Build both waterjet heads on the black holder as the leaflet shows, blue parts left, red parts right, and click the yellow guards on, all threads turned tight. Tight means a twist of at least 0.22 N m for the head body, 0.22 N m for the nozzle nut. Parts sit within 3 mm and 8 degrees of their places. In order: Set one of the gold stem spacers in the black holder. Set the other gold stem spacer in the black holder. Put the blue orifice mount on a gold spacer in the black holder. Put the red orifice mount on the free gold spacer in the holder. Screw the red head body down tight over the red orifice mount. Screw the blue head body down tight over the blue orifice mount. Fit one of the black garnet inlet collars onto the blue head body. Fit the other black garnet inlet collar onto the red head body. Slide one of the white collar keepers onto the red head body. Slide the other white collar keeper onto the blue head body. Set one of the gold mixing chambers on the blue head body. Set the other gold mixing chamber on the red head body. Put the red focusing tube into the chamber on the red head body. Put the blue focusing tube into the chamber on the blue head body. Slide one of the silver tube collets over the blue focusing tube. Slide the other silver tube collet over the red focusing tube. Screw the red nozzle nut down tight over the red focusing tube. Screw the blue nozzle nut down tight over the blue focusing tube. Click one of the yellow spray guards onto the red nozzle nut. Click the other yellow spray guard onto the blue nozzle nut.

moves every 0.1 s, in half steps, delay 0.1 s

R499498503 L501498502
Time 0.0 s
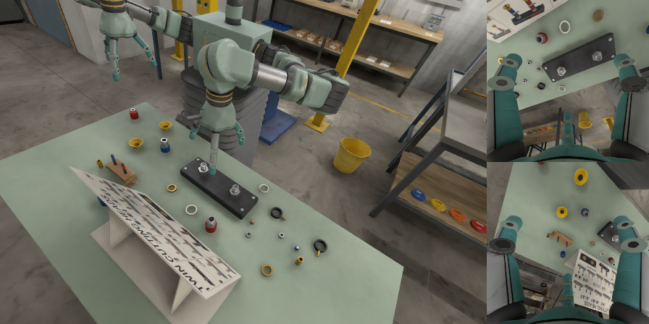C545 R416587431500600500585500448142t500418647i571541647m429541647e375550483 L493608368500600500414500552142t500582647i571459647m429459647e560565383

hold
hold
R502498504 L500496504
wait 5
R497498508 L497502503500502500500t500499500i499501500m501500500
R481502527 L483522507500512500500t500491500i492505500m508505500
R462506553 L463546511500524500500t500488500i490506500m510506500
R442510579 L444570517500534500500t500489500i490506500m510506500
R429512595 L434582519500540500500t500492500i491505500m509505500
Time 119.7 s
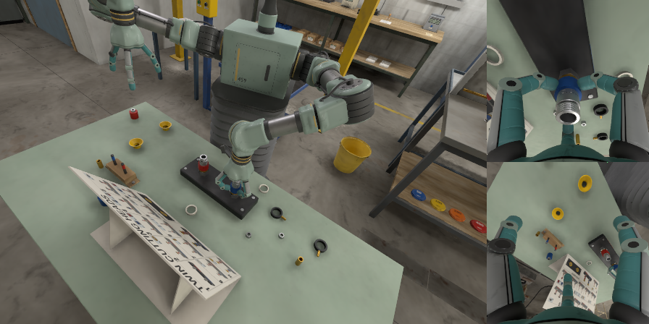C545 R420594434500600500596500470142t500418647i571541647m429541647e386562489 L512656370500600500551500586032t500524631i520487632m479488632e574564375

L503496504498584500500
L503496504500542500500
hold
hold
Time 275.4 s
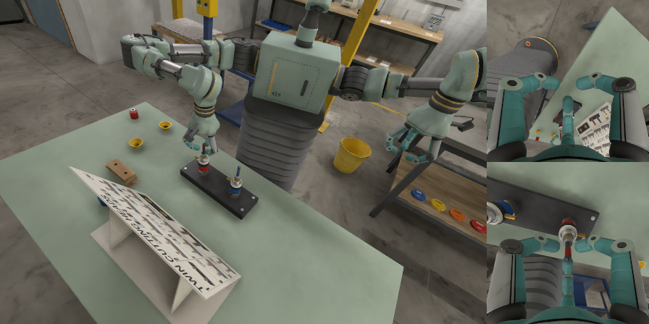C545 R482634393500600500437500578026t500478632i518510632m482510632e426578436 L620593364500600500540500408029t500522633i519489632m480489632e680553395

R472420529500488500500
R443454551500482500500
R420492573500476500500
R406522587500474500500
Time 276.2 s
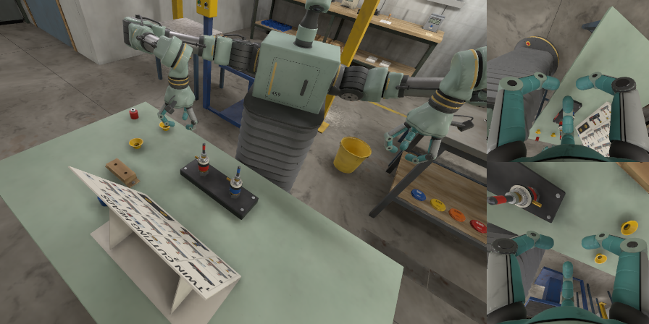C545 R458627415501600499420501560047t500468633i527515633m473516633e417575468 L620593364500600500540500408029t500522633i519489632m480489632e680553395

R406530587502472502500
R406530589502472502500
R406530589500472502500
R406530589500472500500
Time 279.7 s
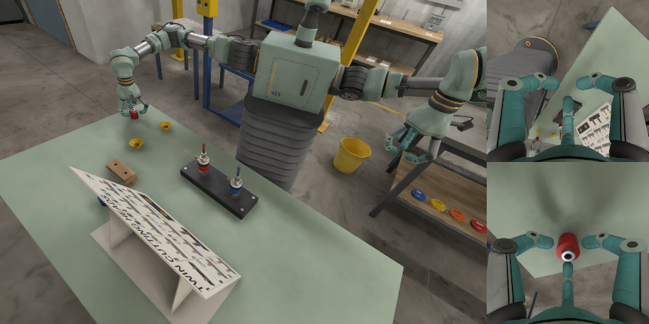C545 R391667477500600500400500493047t500468633i527515633m473516633e433593532 L620593364500600500540500408029t500522633i519489632m480489632e680553395

R502504500
R502498500
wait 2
Rt500504500i495498500m505497500
hold
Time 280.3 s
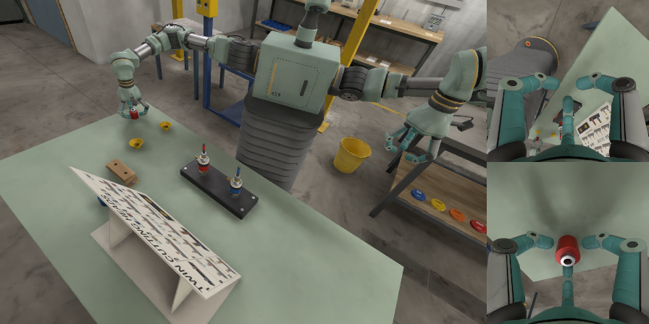C545 R391668477500600500400500493047t500468633i527515633m473516633e433594531 L620593364500600500540500408029t500522633i519489632m480489632e680554395

Ri495497500
Rt500506500i495497500m505497500
Rt500506500i495497500m505497500
Ri495497500
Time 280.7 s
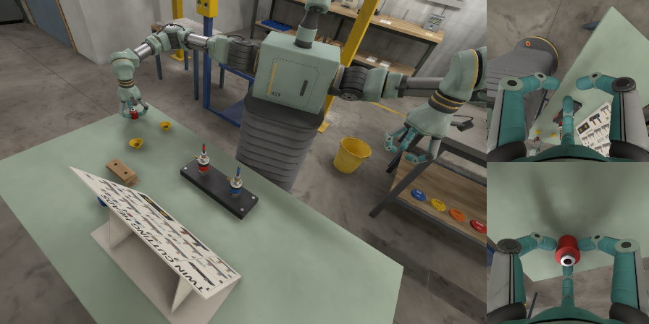C545 R391668477500600500400500493034t500474633i521512633m478512633e433594531 L620593364500600500540500408029t500522633i519489632m480489632e680554395

Rt500499499i499499499m501500499
Rt500505496i491495494m509495494
Rt500511492i483490487m517490487
R502494502t500516490i478488483m522488483
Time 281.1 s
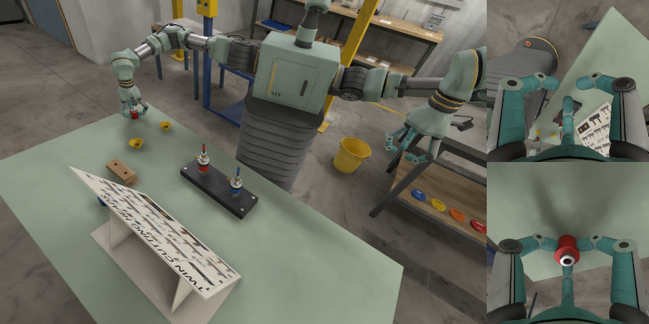C545 R391668477500600500400500493031t500476632i520511632m480511632e433594531 L620593364500600500540500408029t500522633i519489632m480489632e680554395

R502476502t500515491
R502458502i479489485m521489485
R502444502
R502446502e500488502
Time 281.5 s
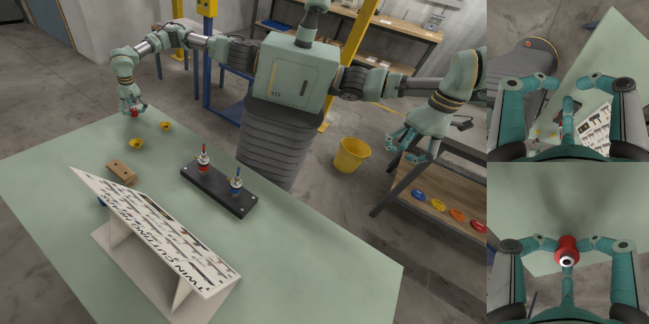C545 R391664477500600500400500493030t500477632i519511632m480511632e433593532 L620593364500600500540500408029t500522633i519489632m480489632e680554395

R502462502
hold
hold
hold
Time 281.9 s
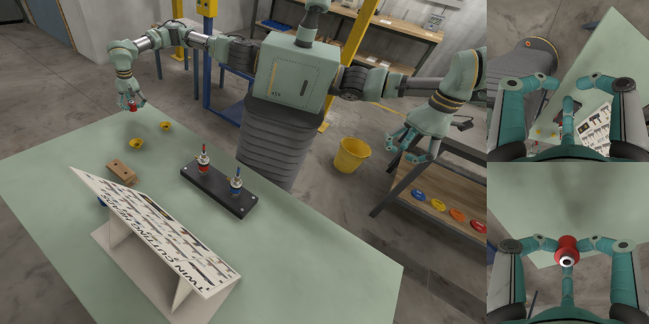C545 R391658477500600500400500493030t500477632i519511632m480511632e434591533 L620593364500600500540500408029t500522633i519489632m480489632e680553395

R523486480
R548474458500498500500
R573462434500494500500e487496482
R584458424500494500500e482498474
R589456420500492500500e476496465
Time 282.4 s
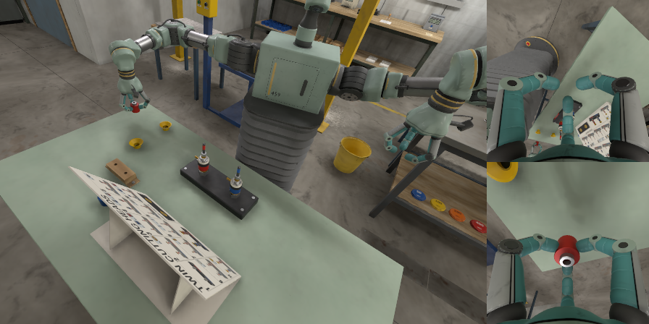C545 R398655471500600500400500492030t500477632i519511632m480511632e433590532 L620593364500600500540500408029t500522633i519489632m480489632e680553395

R591456419500494500500e474496460
R593456419500492498500
R593456419500494498500
R593458419500492498500
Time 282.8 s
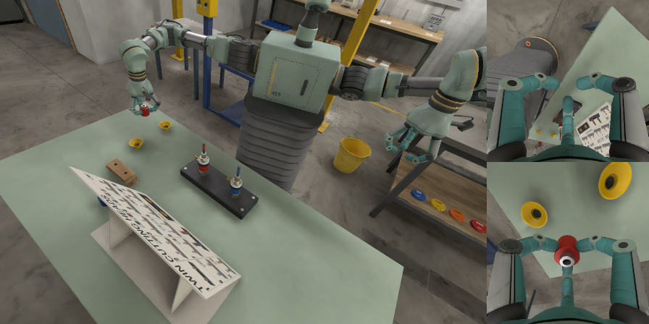C545 R414647456499600500401499487030t500477632i519511632m480511632e428589524 L620593364500600500540500408029t500522633i519489632m480489632e680553395

R591456419
R591454419498492500500
R591454419498492500500
R593456419500492498500
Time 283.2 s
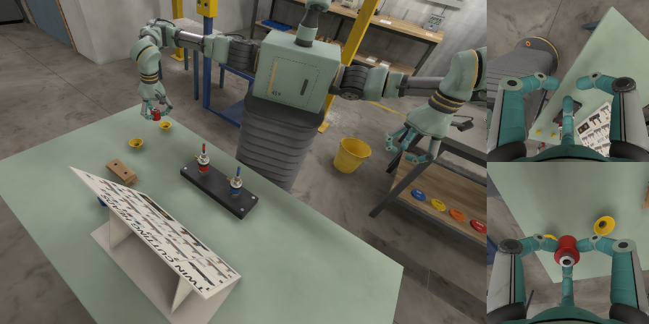C545 R430640441499600500401500483030t500477632i519511632m480511632e421586510 L620593364500600500540500408029t500522633i519489632m480489632e680553395

R591456419500494498500
R591456419500494498500
R591454419500494500500
R593456419500492500500
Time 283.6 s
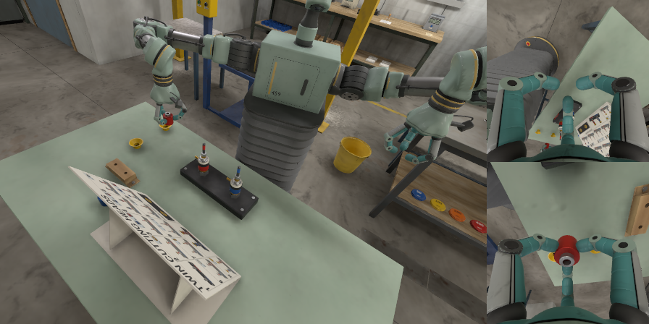C545 R446632425500600500402500479030t500477632i519511632m480511632e416580488 L620593364500600500540500408029t500522633i519489632m480489632e680553395

R593456419500492500500e513458358
R591456419498492498500
R591456419498494498500
R591456419498494498500
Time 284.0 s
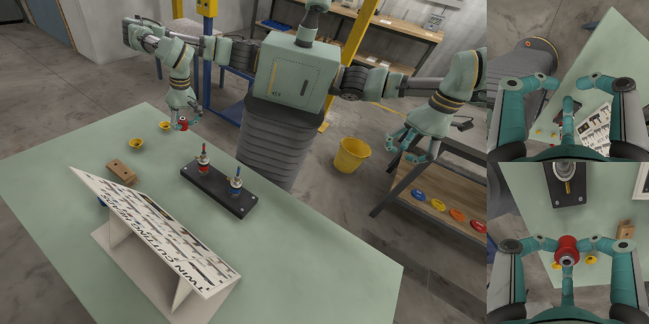C545 R463625410499600500403499474030t500477632i519511632m480511632e418573463 L620593364500600500540500408029t500522633i519489632m480489632e680554395

R587462422500494500500
R571490438500494500500
R550516456500494498500
R525524480
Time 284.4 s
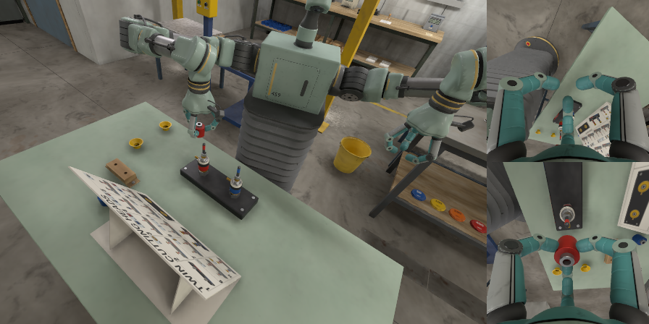C545 R479619396499600501404499470030t500477632i519511632m480511632e425567440 L620593364500600500540500408029t500522633i519489632m480489632e680554395

R507514495
R498502502498500500500
hold
hold
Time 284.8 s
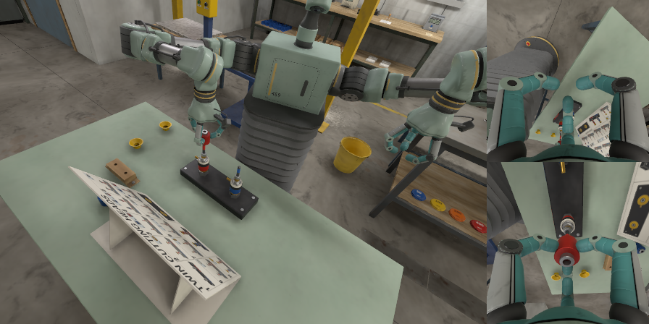C545 R482622393500600500405500469030t500477632i519511632m480511632e427569436 L620593364500600500540500408029t500522633i519489632m480489632e680554395

hold
R500498502
hold
R499498504
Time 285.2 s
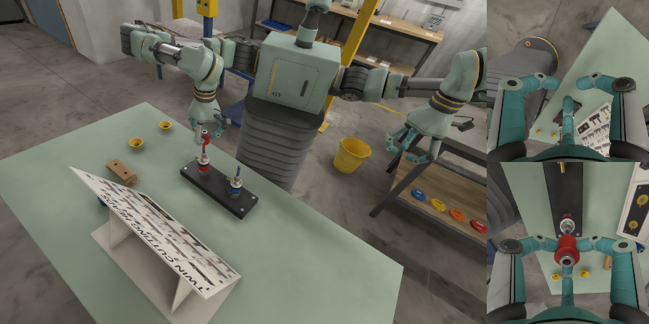C545 R482622393500600500405500469030t500477632i519511632m480511632e427569436 L620593364500600500540500408029t500522633i519489632m480489632e680554395

hold
hold
hold
R498514502
R499530504
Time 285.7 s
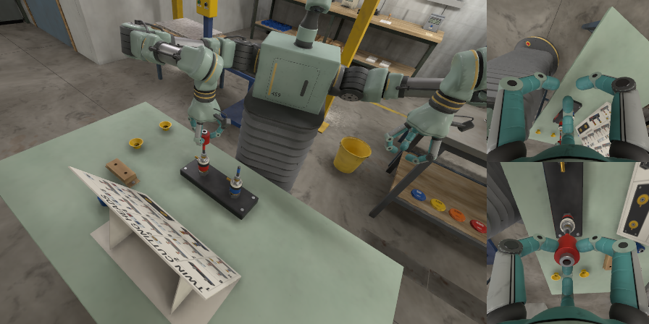C545 R482622393500600500405500469030t500477632i519511632m480511632e427569437 L620593364500600500540500408029t500522633i519489632m480489632e680554395

R499546504
R501548504
R500540502
R500526502
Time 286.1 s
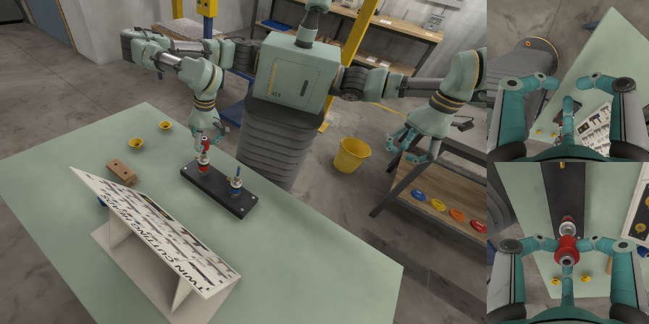C545 R482630393500600500405500469030t500477632i519511632m480511632e426574436 L620593364500600500540500408029t500522633i519489632m480489632e680554395

R498516502
R498512502
hold
R500502502
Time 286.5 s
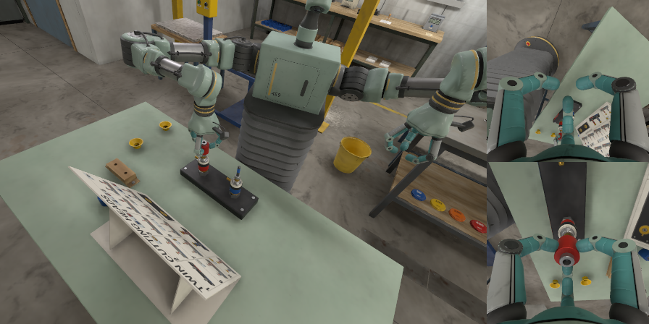C545 R481634393500600500405500469030t500477632i519511632m480511632e426576436 L620593364500600500540500408029t500522633i519489632m480489632e680554395

hold
hold
R500516502
R501532504
R501540504
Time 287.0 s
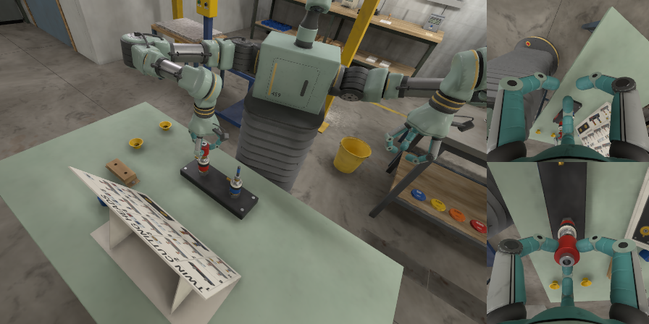C545 R482635393500600500405500469030t500477632i519511632m480511632e426577436 L620593364500600500540500408029t500522633i519489632m480489632e680554395

R501532504
R501520504
hold
hold
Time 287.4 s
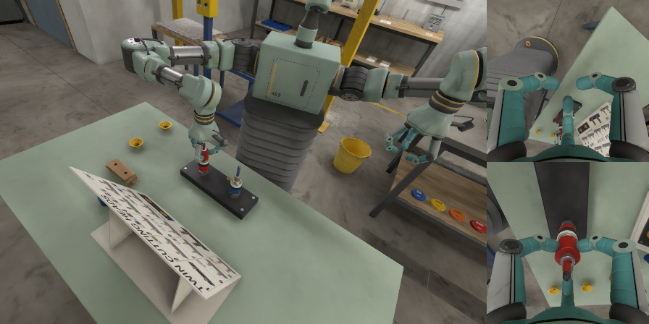C545 R482641393500600500405500469030t500477631i519511632m480511632e426580436 L620593364500600500540500408029t500522633i519489632m480489632e680554395

R501504504500542500500
R501504504500584500500
R501504504500616498500
R501504504500622498500
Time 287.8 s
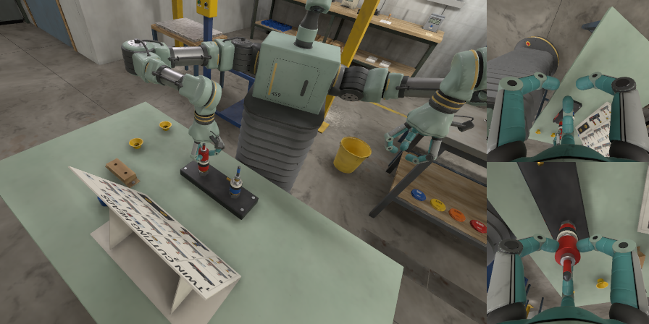C545 R482641393500600500400499490030t500477631i520511632m480511632e426582436 L620593364500600500540500408029t500522633i519489632m480489632e680554395

R503504504500624498500
R503504504500622500500
R503504504500622500500
R503504504500622500500
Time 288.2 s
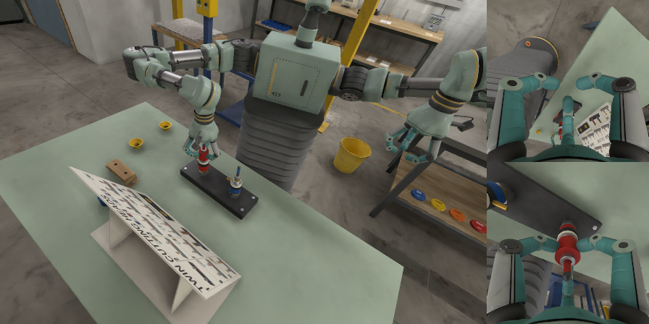C545 R481641393500600499427500569030t500477631i520511632m480512632e426586436 L620593364500600500540500408029t500522633i519489632m480489632e680554395

R503504504500624500500
R502504502500624500500
R502504502500624500500e505540495
R502504502500624498500
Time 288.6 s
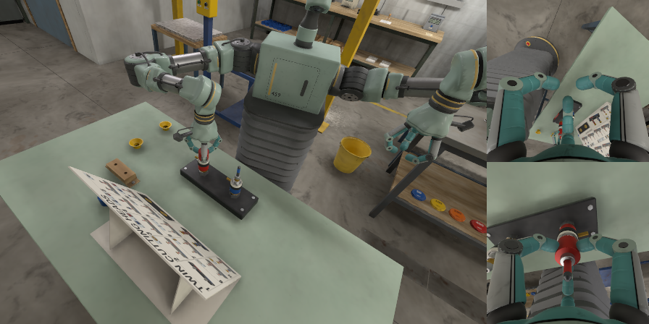C545 R482641393500600500495500600030t500477631i520511632m480512632e426591436 L620593364500600500540500408029t500522633i519489632m480489632e680554395

R502504502500624498500
R502504502500622500500
R502504502500622500500
R500504502500622500500e506522497
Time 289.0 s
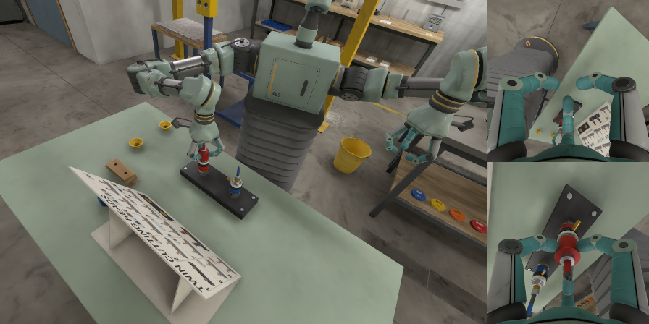C545 R482641393500600499558501581030t500477631i520511632m480511632e427598435 L620593364500600500540500408029t500522633i519489632m480489632e680554395

R500504502500624498500e504512499
R500504502500624498500e502506500
R500504502500624498500e502508500
R500504502500624500500e502506498
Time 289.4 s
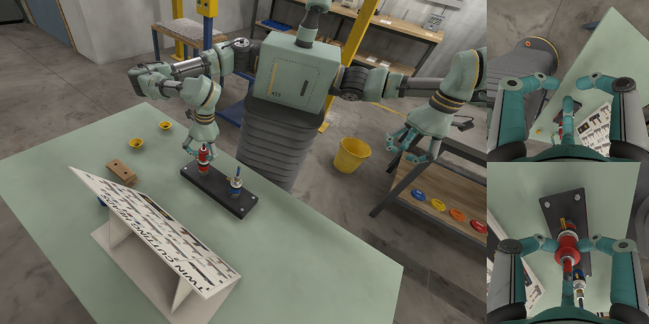C545 R482641393500600499600500509030t500477631i520511632m480511632e428600435 L620593364500600500540500408029t500522633i519489632m480489632e680553395

R500504502502624500500e502504498
R500504502500616500500
R500504502500580498500
R500504502500540498500
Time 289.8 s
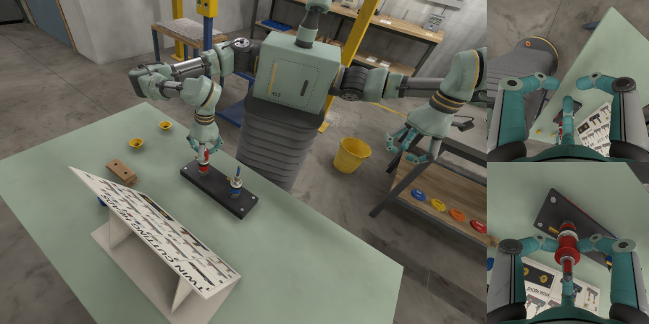C545 R482641393499600500580500440030t500477631i520511632m480511632e428600435 L620593364500600500540500408029t500522633i519489632m480489632e680554395

hold
hold
hold
R500504502500498500500t500507496i488494493m512493493
R500504502500496500500t500501500i499500500m501500500
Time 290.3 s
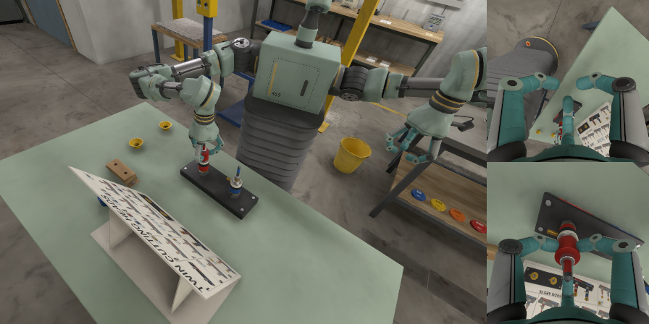C545 R482641393500600500574500432030t500477631i520511632m480511632e428602435 L620593364500600500540500408029t500522633i519489632m480489632e680554395

R501504504500494500500t500498500i501501500m499501500
R499504504500486500500t500497500i502501500m498502500
R499502504500450500500t500496500i503502500m497502500
R500500502500408500500
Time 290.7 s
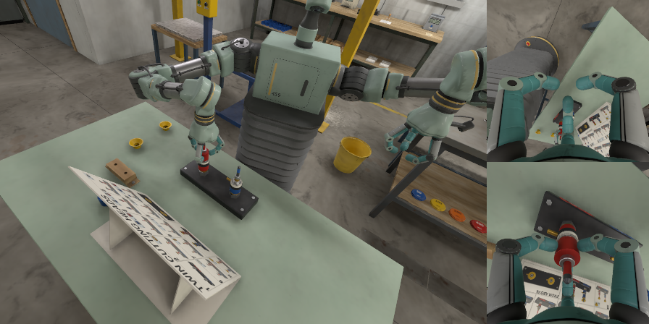C545 R482642393500600500576500435034t500475631i521512632m478512632e428602435 L620593364500600500540500408029t500522633i519489632m480489632e680554395

R500496502500380500500i503501500m498502500
R500496502500370500500i502501500
R498496502500370500500i502501500
R500498502500368500500t500499501
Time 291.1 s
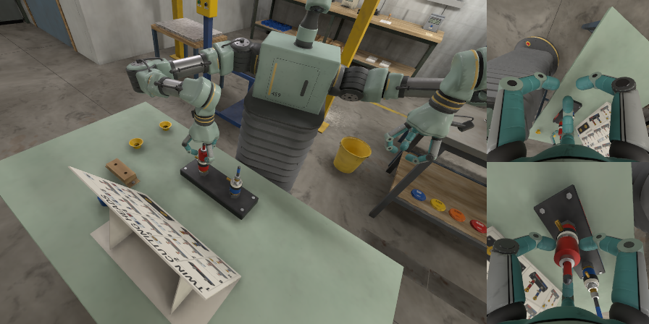C545 R482642393500600500600500505040t500472631i524514632m476514632e427597435 L620593364500600500540500408029t500522633i519489632m480489632e680554395

R500498502500368500500
R500498502500368500500
R498498502498370500500
R498498502498370500500
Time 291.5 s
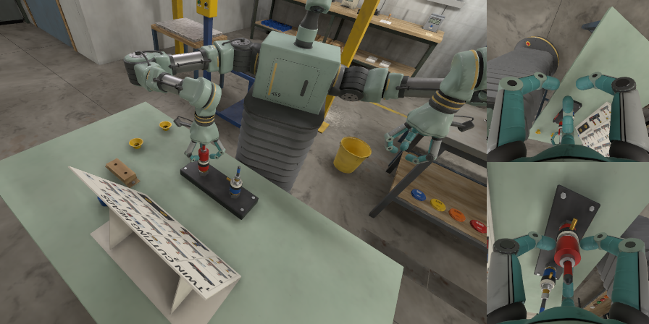C545 R482642393500600500571500570042t500471632i525514632m476514632e426590436 L620593364500600500540500408029t500522633i519489632m480489632e680554395

R499498504500368500500
R500496502500368500500
R500496502500368500500
R500498502500368500500
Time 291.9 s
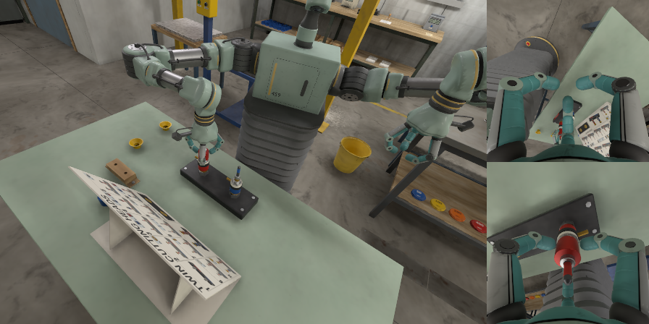C545 R482642393500600500487500599042t500471632i525514632m476514632e426585436 L620593364500600500540500408029t500522633i519489632m480489632e680554395

R500498502500368500500
R500498502500368500500
R500498502500370500500
R498498502500370500500
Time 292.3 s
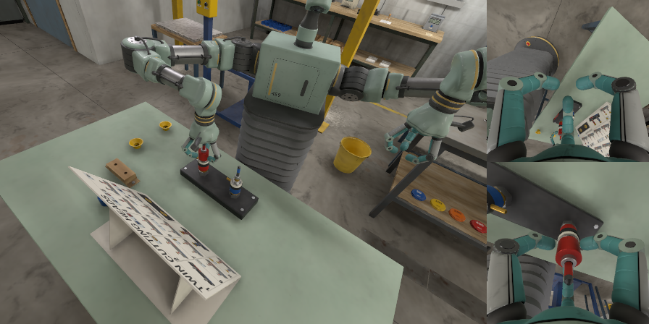C545 R482642393500600500418500557042t500471632i525514632m476514632e426579436 L620593364500600500540500408029t500522633i519489632m480489632e680554395

R498498502500368500500
R498498502500368500500
R500498502500368500500
R501498504500368500500
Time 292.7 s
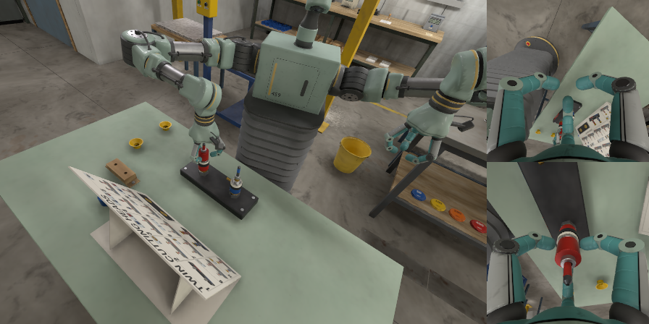C545 R482642393500600500402500479042t500471632i525514632m476514632e427575436 L620593364500600500540500408029t500522633i519489632m480489632e680554395

R500496502500368500500
R500496502500368500500
R500498502500370500500
R500498502500370500500
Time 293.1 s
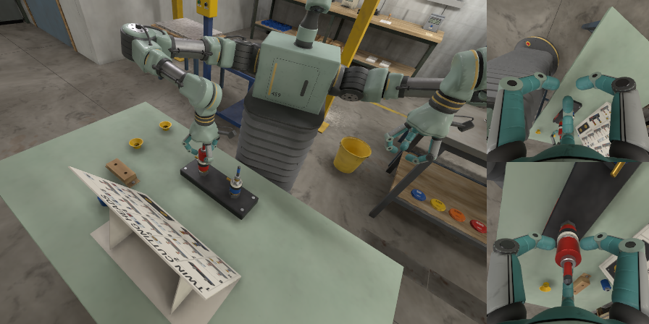C545 R482642393500600500449500414042t500471632i525514632m476514632e427571436 L620593364500600500540500408029t500522633i519489632m480489632e680554395

R500498502500368500500
R498498502500376500500
R498498502500414500500
R498498502500458500500
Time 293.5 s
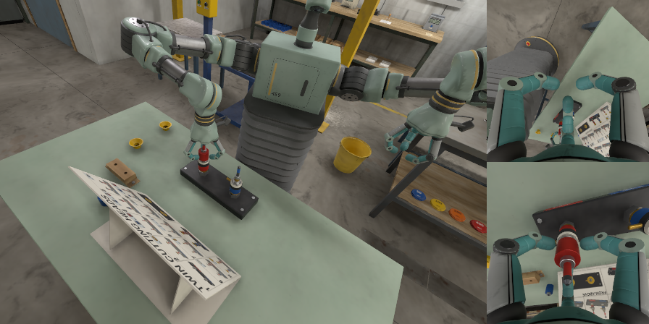C545 R482642393500600500525500403042t500471632i525514632m476514632e428567436 L620593364500600500540500408029t500522633i519489632m480489632e680554395

hold
hold
hold
R500498502500502500500t500506500i496498500m504498500
R500498502500504500500
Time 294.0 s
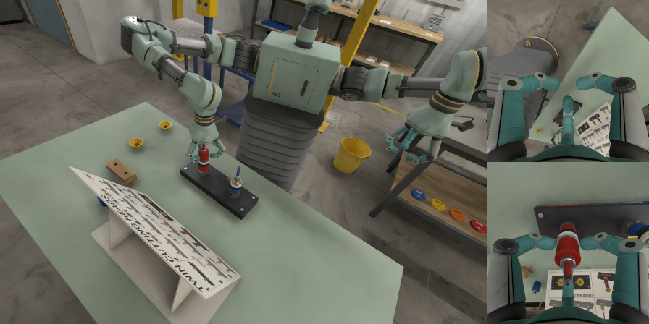C545 R482642393500600500535500406042t500471632i525514632m476514632e428566436 L620593364500600500540500408029t500522633i519489632m480489632e680554395

R500498502500506500500
R500498502500514500500t500503500i496498500m499500500
R501498504500548500500t500498500i496498500m499500500
R501498504500588500500
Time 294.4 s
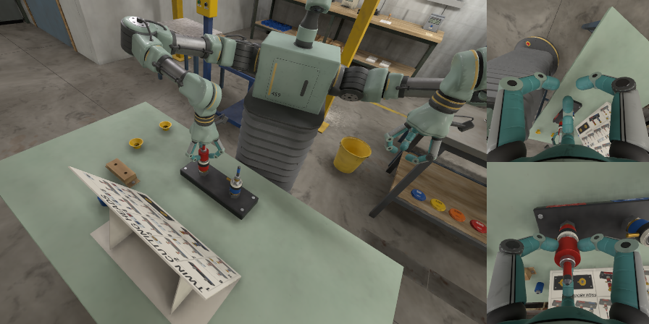C545 R482642393500600500529500404033t500476633i521512632m478513632e428566436 L620593364500600500540500408029t500522633i519489632m480489632e680554395

R500498502500616500500t500502498i496498498m505497498
R498498500500626500500t500509495i489494492m513492493
R498498502500626500500t500515492i482490486m520488487
R499498504498626500500t500515492i480490485m520487485
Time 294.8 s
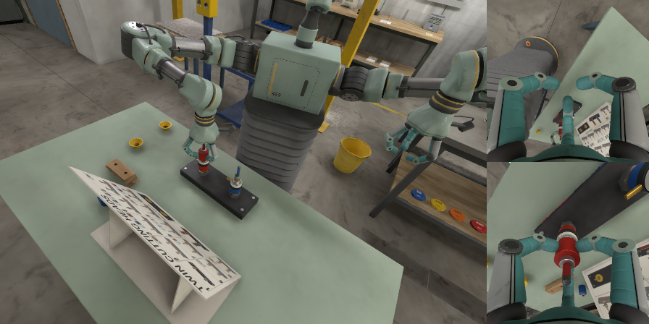C545 R482642393500600500470500405031t500477631i519510632m479513632e428569436 L620593364500600500540500408029t500522633i519489632m480489632e680554395

R499498504498626500500t500511494i484493490m515489489
R499498504498628500500i485493491m514489490
R499498504500628500500t500512493i483492488m516488488
R501498504500628500500t500513492i481491486m518487486e498518498
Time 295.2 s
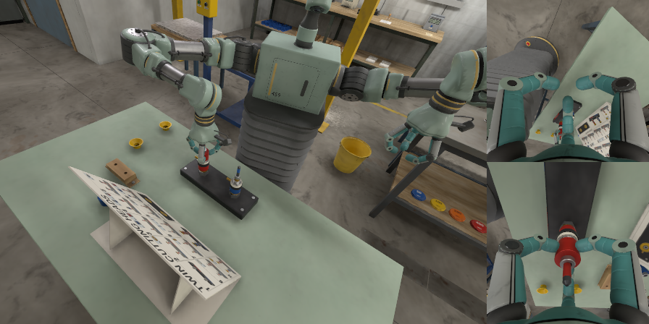C545 R482642393500600500407500463030t500477631i519510632m480514632e427574436 L620593364500600500540500408029t500522633i519489632m480489632e680554395

R501498504500626500500t500514492i480490485m519486485
R501498506498626500500
R501498506498626500500
R501498506500626500500
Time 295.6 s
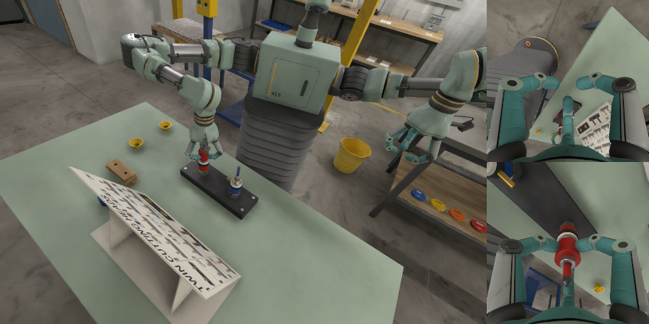C545 R482642393500600500409500541030t500477631i519510632m480514632e426577436 L620593364500600500540500408029t500522633i519489632m480489632e680554395

R501498506500626500500
R503498506500628500500
R503498504500628500500
R503498504500626500500
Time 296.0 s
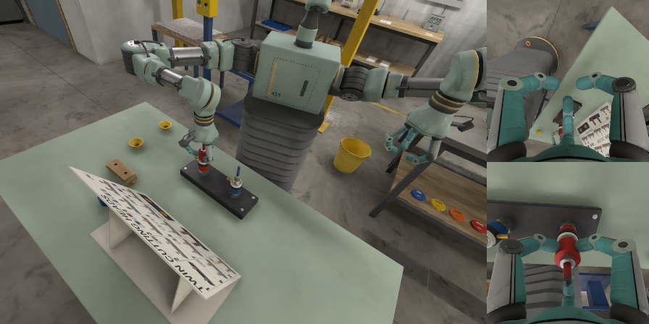C545 R481642393500600499465500594030t500477631i519510632m480514632e426582436 L620593364500600500540500408029t500522633i519489632m480489632e680554395

R503498504500626500500
R503498504500626500500
R503498504500626500500t500514491i479491485
R502498502502626500500
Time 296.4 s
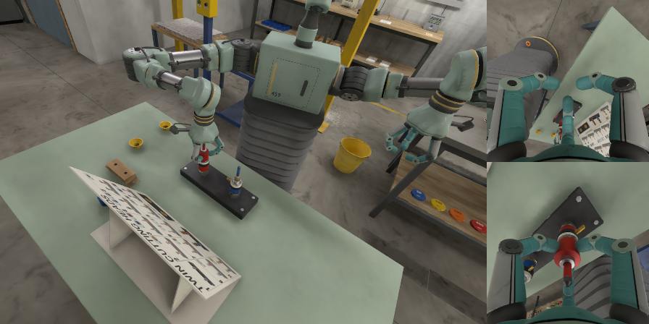C545 R481642393500600499533501594030t500477632i519510631m480514632e426587436 L620593364500600500540500408029t500522633i519489632m480489632e680554395

R504498501502626500500
R504498501500626500500
R502498502500626500500
R502498502500626500500i480492486m519485485
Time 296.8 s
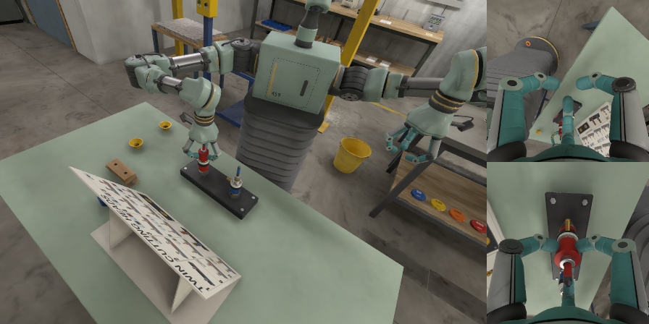C545 R481642393500600500594500534030t500477631i519510631m480513632e426593436 L620593364500600500540500408029t500522633i519489632m480489632e680554395

R502498500500628498500
R502498500500628500500
R500498500500626500500
R500498500500626500500
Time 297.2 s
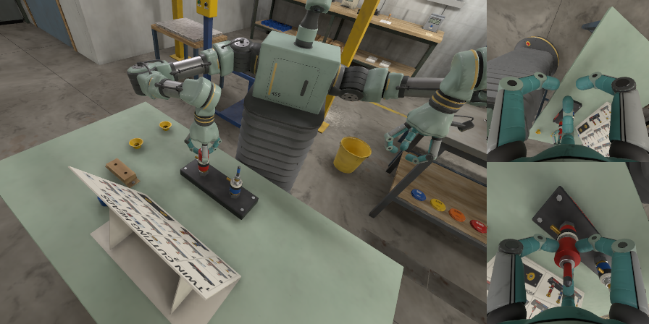C545 R482642394500600500590500456030t500477631i519510632m480513632e428599435 L620593364500600500540500408029t500522633i519489632m480489632e680554395

R500498500498626500500
R500498500498620498500
R500498500500582498500
R498498502500542498500
